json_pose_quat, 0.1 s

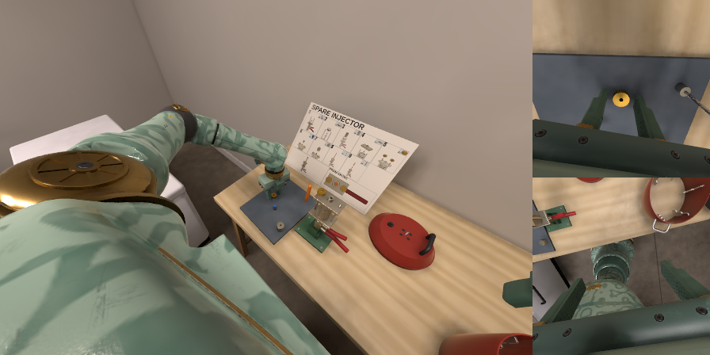R 305 -149 430, 0 0 -100, 0 -100 0, 110. L 445 342 32, 0 -3 -100, 97 -24 0, 39. Base. Camera 118 56 622, 47 47 -75, 71 -70 0
{"right": {"position": [0.305, -0.149, 0.430], "rotation": [0.001, 1.000, 0.000, -0.002], "gripper": 0.110}, "left": {"position": [0.445, 0.342, 0.032], "rotation": [0.010, 0.789, 0.614, -0.009], "gripper": 0.039}, "base": [0.000, 0.000, 0.000]}

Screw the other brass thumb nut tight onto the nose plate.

{"right": {"position": [0.306, -0.149, 0.430]}, "left": {"position": [0.445, 0.342, 0.028], "rotation": [0.010, 0.789, 0.614, -0.008]}}
